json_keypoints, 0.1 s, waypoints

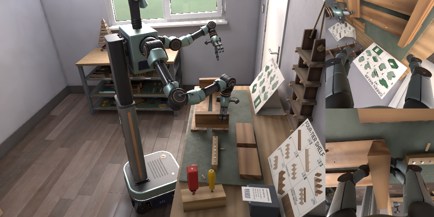R 392 -448 921, -10 4 -99, -50 -87 1, 26, tips 0 -22 145, 12 22 146, -12 22 147. L 656 32 1119, -8 -69 -72, 23 69 -68, 126, tips 0 72 146, 12 -72 147, -12 -71 147. Base. Camera -313 -1583 1784, 25 83 -51, 94 -34 -10
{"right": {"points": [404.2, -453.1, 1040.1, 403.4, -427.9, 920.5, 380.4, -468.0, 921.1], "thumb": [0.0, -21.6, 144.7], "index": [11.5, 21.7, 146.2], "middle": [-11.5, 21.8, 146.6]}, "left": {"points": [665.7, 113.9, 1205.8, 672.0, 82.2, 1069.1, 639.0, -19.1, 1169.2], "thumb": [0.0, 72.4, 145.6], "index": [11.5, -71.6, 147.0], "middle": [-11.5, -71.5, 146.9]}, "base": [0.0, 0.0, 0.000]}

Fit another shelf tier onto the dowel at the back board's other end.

{"right": {"points": [404.7, -453.3, 1038.0, 399.7, -434.4, 918.6, 384.1, -461.5, 919.0], "thumb": [0.0, 10.6, 128.7], "index": [11.5, -5.3, 134.7], "middle": [-11.5, -7.0, 133.6]}, "left": {"points": [665.1, 113.8, 1205.1, 671.2, 82.0, 1068.4, 639.0, -19.3, 1168.6], "thumb": [0.0, 72.7, 145.2], "index": [11.5, -71.5, 147.0], "middle": [-11.5, -71.4, 147.0]}, "base": [0.5, -0.1, 0.001]}
